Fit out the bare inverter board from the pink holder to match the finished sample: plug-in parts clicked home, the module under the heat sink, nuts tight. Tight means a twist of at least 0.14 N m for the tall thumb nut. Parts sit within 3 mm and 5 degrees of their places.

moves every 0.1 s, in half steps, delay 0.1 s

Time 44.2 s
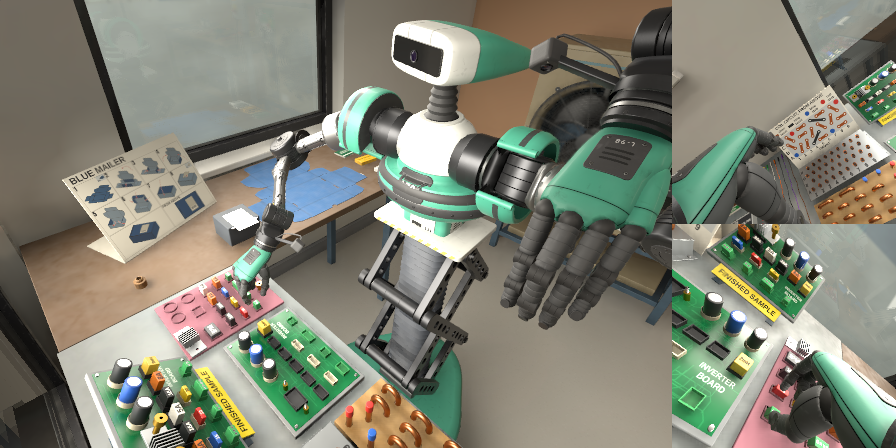C535 R447682428500600499429499430016t515525624i515570626m506543572r490541565l478540558e462623531 L551560320500600500572500569096t515512623i521394624m504394625r487393622l472396602e621575353

R497508507502500501500
hold
hold
R500512500t500502500i500496499l501500500
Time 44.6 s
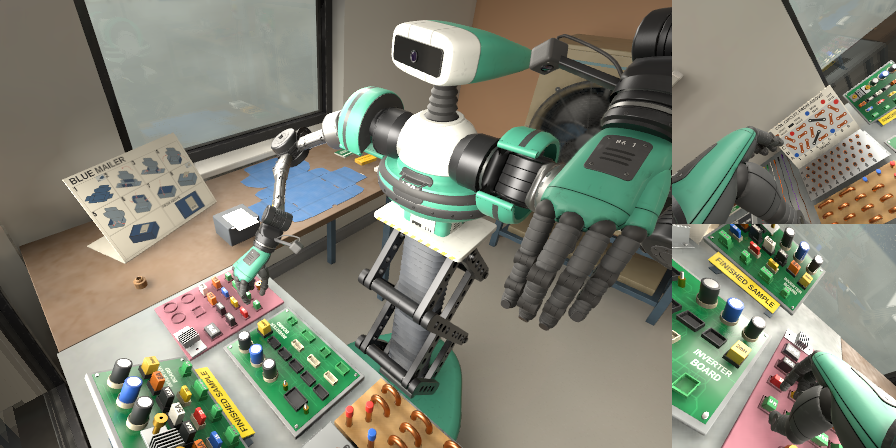C535 R446685431499600501429500430016t515525624i515570626m506543574r490540566l478539559e463622533 L551560320500600500572500569096t515512623i521394624m504394625r487393622l472396602e621575353

R500522500
R500530500t501506499i501492498m500500499r500500498l501500499
R501526498t500499500i500501500m500500501r499500500l500500501
R500516500t500503500i500498500m500501500r500500499l500499500
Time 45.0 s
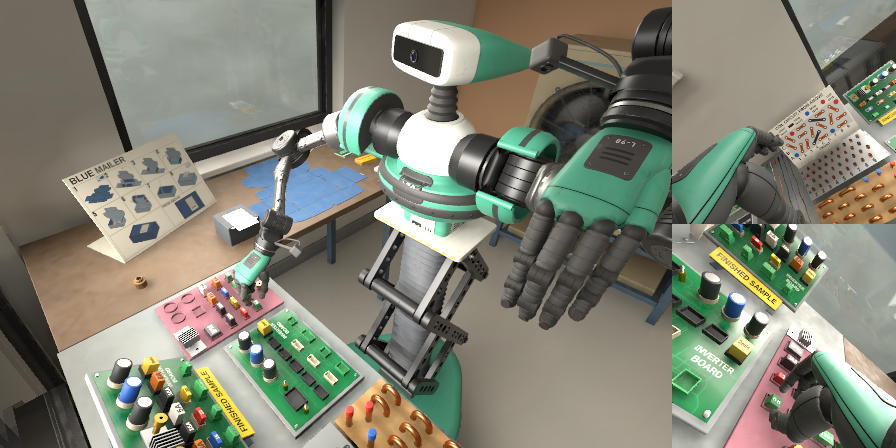C535 R445688431499600501429500430011t515527624i515565625m506543573r490540566l479539559e463624532 L551560320500600500572500569096t515512623i521394624m504394625r487393622l472396602e621575353

R500506500t499499501i499502501m500501501r500500501l500500501
Rt500502500i500499500
Rt501507499i501493499m500500498r500500498l500501498
Rt501500500i500500501m500500501r500500501l501500500
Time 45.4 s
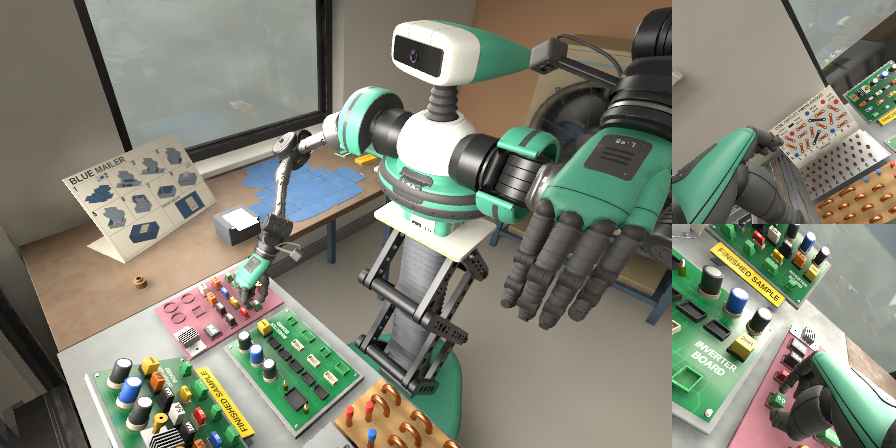C535 R446691431499600501429500430011t515528624i515565625m506544574r490540566l479539560e464625532 L551560320500600500572500569096t515512623i521394624m504394625r487393622l472396602e621575353

Rt500503500i500497500m500500501r500500501l500500501
Rt499502501i500497501r500500501
Ri500495500
Rt500504500i501495500
